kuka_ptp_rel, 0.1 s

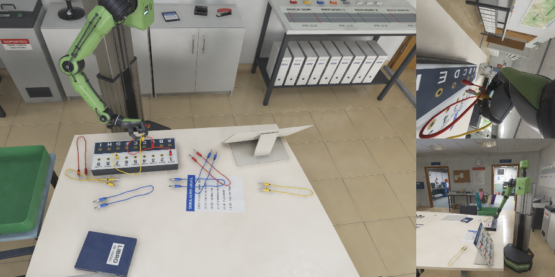R joints -39 29 78 36 -52, 268 -365 143, 82 -42 -39, 46 89 1, 2, tips 18 34 106, 18 56 108, 7 45 63, -10 43 55. Torso joints 910. Base. Camera 850 -1177 1358, -18 61 -77, 92 38 8

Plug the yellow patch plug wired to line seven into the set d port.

PTP_REL {A1 1.42, A2 -1.24, A3 -2.82, A4 1.85, A5 -1.06}
GRIP(0.2)
